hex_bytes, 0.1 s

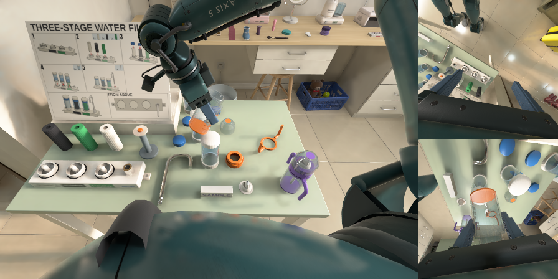R 0 309 358, 39 92 11, -28 0 96, 57. L -405 101 95, 0 100 0, -95 0 -32, 110. Base. Head -19 50. Camera 518, 0 76 65, 100 0 0

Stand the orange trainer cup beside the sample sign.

8EA7707EC7BB70779991A800800800800800800000800800800800800
